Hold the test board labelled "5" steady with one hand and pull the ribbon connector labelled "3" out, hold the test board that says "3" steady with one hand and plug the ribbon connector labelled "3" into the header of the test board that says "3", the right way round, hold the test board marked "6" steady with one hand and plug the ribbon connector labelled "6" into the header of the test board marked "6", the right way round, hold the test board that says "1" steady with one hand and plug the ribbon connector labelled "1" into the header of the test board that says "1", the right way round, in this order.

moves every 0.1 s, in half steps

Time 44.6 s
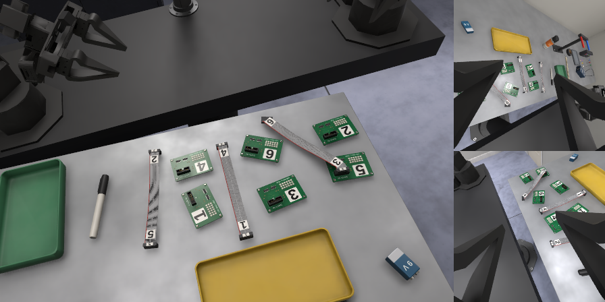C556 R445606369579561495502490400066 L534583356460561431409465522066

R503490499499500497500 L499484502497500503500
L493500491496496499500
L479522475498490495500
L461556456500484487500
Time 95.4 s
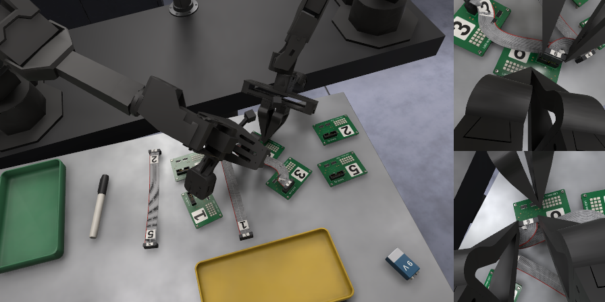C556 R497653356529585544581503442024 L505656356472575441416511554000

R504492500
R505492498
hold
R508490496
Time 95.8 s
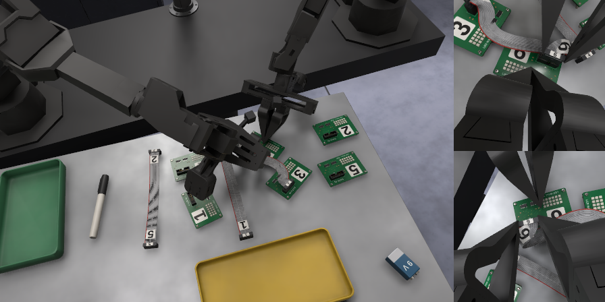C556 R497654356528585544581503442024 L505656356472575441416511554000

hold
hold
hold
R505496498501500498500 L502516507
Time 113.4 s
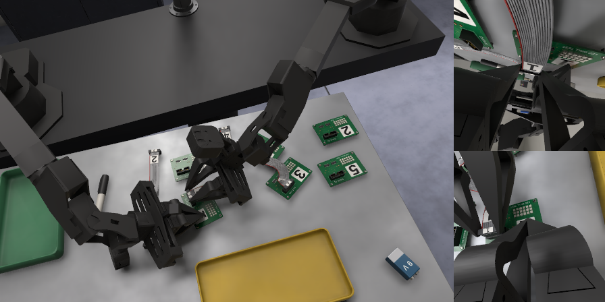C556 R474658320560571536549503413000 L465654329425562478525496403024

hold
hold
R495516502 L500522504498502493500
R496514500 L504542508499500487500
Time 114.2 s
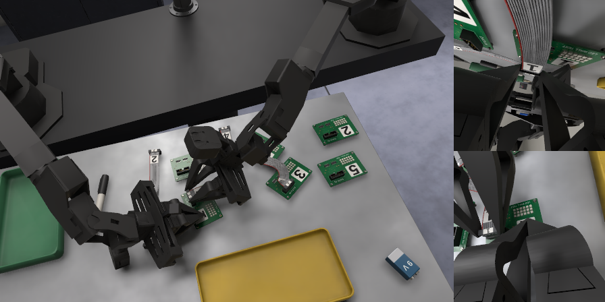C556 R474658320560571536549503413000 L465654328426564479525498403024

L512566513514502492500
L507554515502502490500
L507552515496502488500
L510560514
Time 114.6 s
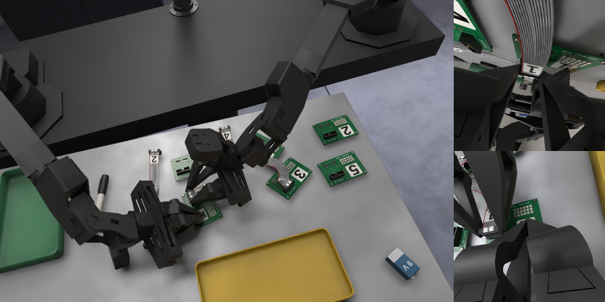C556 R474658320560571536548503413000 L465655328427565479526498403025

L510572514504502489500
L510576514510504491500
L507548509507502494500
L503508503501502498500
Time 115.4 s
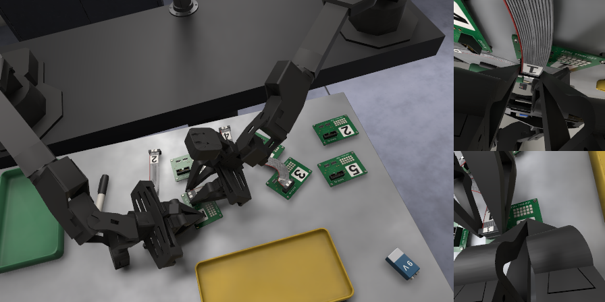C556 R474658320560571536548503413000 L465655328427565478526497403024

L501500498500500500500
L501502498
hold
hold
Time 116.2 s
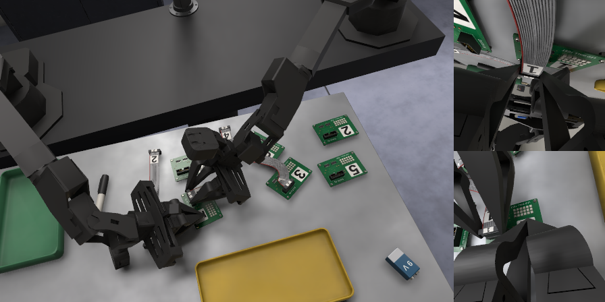C556 R474658320560571536548503413000 L465655328430568477528496404024

L507492488497496490500
L505494491496498494500
L502498494495500496500
L501502498497500497500
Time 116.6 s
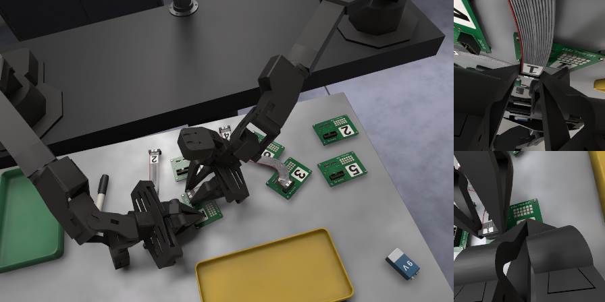C556 R474658320560571536548503413000 L465655328433570476529495404024

L501504498
hold
hold
R498474493496500499500
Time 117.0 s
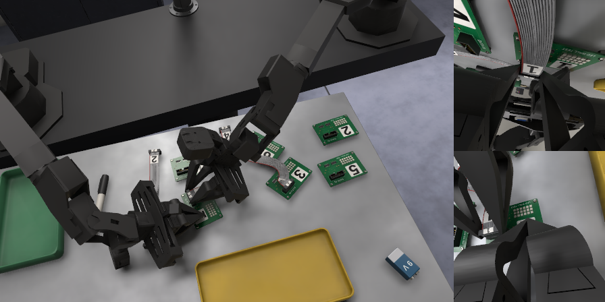C556 R474658320560571536548503413000 L465655328433570476529495404024

R499436487494500493500
R485422488
R472412496
R463408508
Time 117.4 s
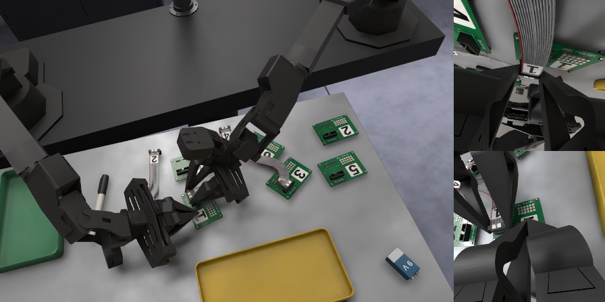C556 R471654320560571536548504413000 L465655328433570476529495404024

R462416522493502491500
R473428533
R490438539
R504452536
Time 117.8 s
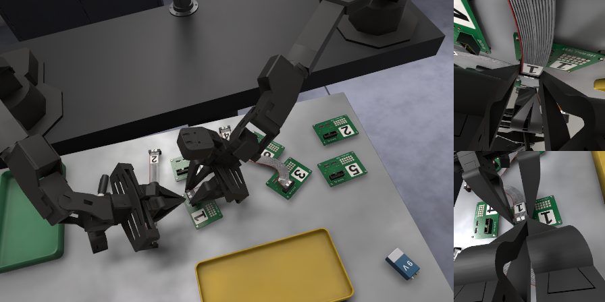C556 R466650325561571536548504412000 L465655328433570476529495404024

R515464533495498492500
R517486523498498495500
R515502516499498497500
R510506508500500500500
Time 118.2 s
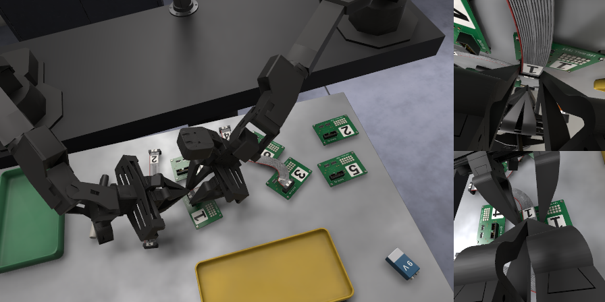C556 R468650329561571536549503413000 L465655328433570476529494404024

R506506507
hold
hold
R506498500
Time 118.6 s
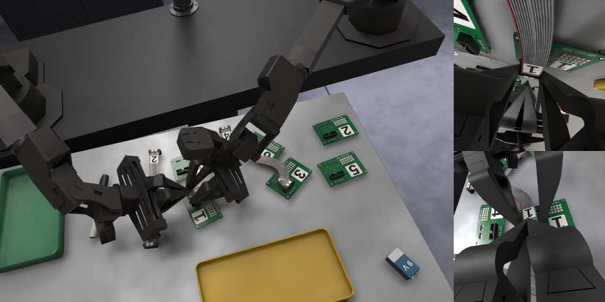C556 R468651329560571537549504413000 L465655328433570476529494404024

R508498496498500499500
R510498497
R509496499
R507500498
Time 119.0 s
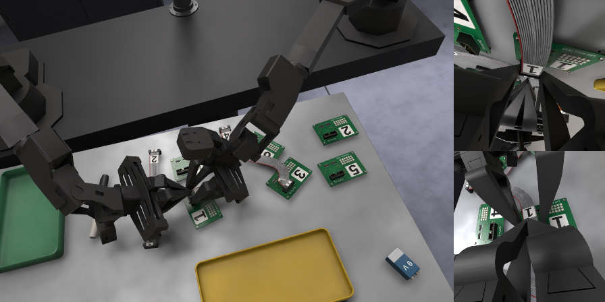C556 R468652329560571537549504413000 L465655328433570475529494404024

R503502499498500499500
hold
R500502500500500500500
hold
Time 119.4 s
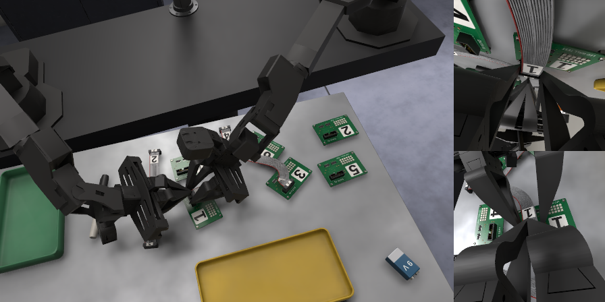C556 R468652329560571537548504413000 L465655328433570475529494404024

hold
L501504498500500500510
L501504498500500500507
L500502500
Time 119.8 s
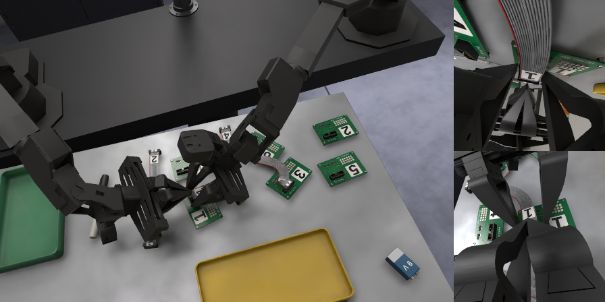C556 R468652329560571537548504413000 L465657328434571476529495404031

hold
L497464497496496505500
L496420494491490512500
L494396493487486517500
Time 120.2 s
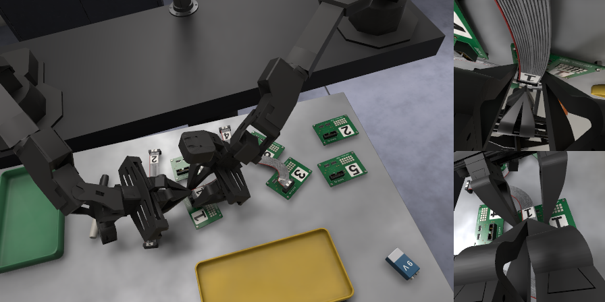C556 R468652329560571537548504413000 L466657328434570475532496405031

L491394495
hold
L489410494
hold
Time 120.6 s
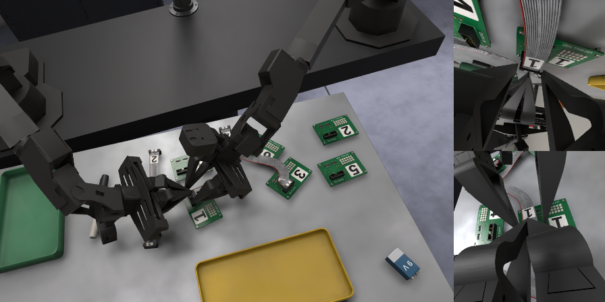C556 R468652329560571537548504413000 L466653328433568471535495406031

hold
L491422495
L491420495
hold
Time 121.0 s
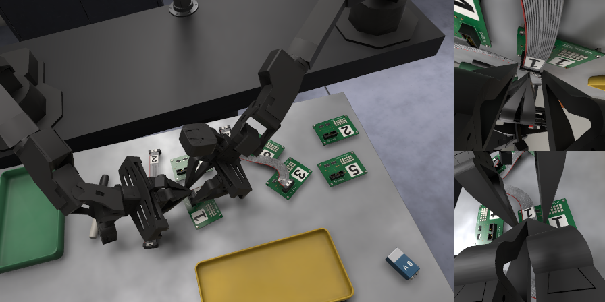C556 R468652329560571537548504413000 L466653328433568471535495407031

L491420495489500507469
hold
hold
L491420495490500509500
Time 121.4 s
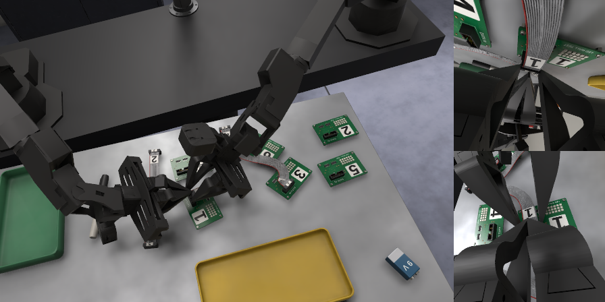C556 R468652329560571537548504413000 L466653328433569471535495407024

hold
hold
R503472492495500496500 L496452494493500506500
R503446486492500493500 L500480496497498503500
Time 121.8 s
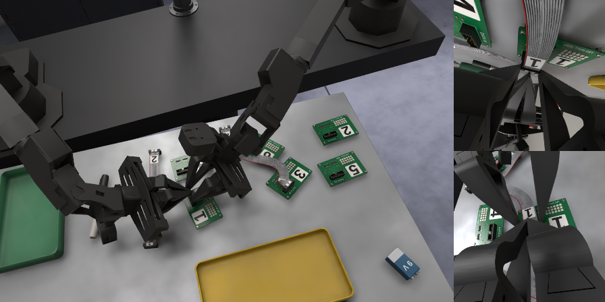C556 R468652329560571537548504413000 L466653328433568471535495406024

R497438480 L501486496
R492438469 L501488496497498501500
R494458457494502493500
R503484450497502497500
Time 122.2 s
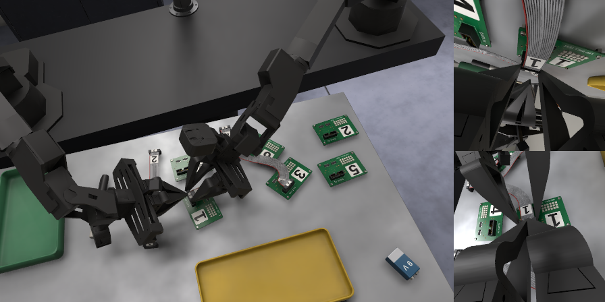C556 R467650326560571536548504413000 L465653328433568471536495407024

R521502450
R534524459501500498500
R543528469
R545524476499500497500
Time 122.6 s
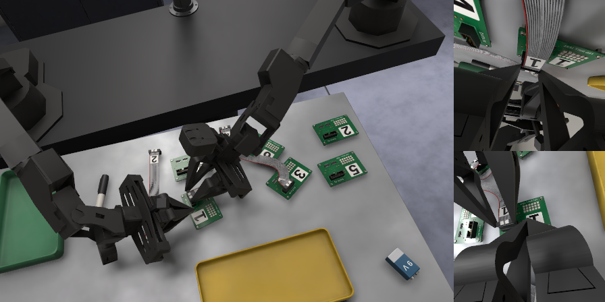C556 R470654320560571536548504412000 L465653328433568471536495407024

R539516487497500497500
R528510493
R514510497499500497500
R504510500500500500500
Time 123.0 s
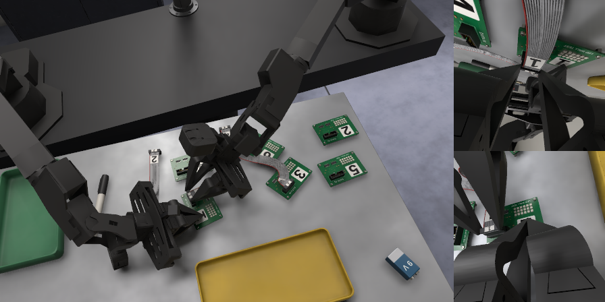C556 R473658320560571537548504412000 L466653328433568471536495407024

hold
R500508500
hold
hold
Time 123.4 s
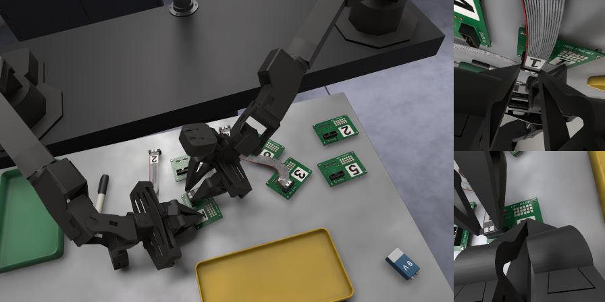C556 R473658320560571537548505412000 L466653328433568471536495407024

R498510499 L501494498502500494500
R497512501 L501502498504498489500
R496516500 L501512503499500485500
R495518502500500504500 L502524507497500486500
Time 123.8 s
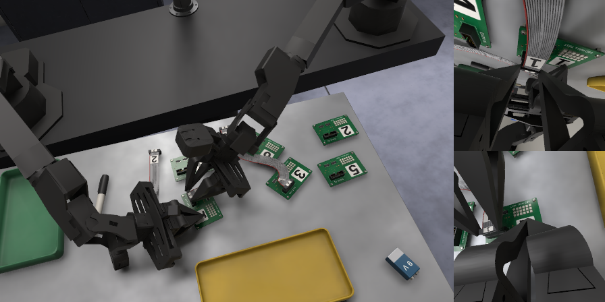C556 R473658320561571536548504412000 L466654328436571470537494407024

L505544508502502488500
L512562509514500492500
R495518502500498504500 L514570509523500496500
L516574510527500497500
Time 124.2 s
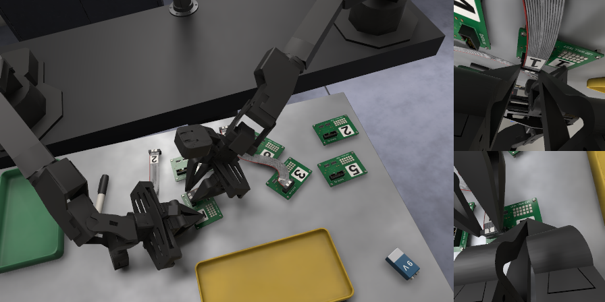C556 R473658320561571536548504412000 L466654328437572472537496407024

L510562514515502495500
L505548517502504490500
L505550517496504488500
L507556515497502486500
